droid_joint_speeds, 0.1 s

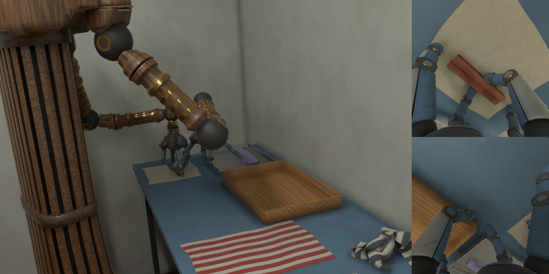R joints 59 45 -104 117 44 -99 -6, 510 -146 120, 0 0 -100, 42 91 0, 33, tips 0 -26 179, 146 0 158, 0 26 179, -146 0 157. L joints 62 32 -98 101 32 -94 16, 559 176 22, 0 0 -100, -91 41 0, 31, tips 0 24 179, 116 0 177, 0 -27 178, -115 0 177. Torso joints 512. Base. Camera -579 -1548 725, 59 76 -26, 77 -63 -8

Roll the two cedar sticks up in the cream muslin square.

[0.00, 0.00, 0.00, 0.00, 0.00, 0.00, 0.00, 0.83, 0.000, 0.000, 0.000, 0.000, 0.000, 0.000, 0.000, 0.000, 0.000, 0.000, 0.000, 0.000, 0.00, 0.00, 0.00, 0.00, 0.00, 0.00, 0.00, 0.84, 0.000, 0.031, 0.011, 0.000, 0.000, 0.000, 0.000, -0.040, 0.011, 0.000, 0.000, 0.000, 0.000, 0.000, 0.000, 0.00]
